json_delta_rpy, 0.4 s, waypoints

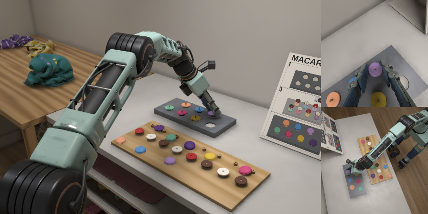R 821 -4 852, 45 -32 -84, -59 -80 -1, 35. Camera -259 -383 1421, 78 43 -44, 47 -88 -3

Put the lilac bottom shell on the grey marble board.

{"arm": {"position": {"x": -0.2, "y": 0.2, "z": -5.4}, "grip": 0.20}}
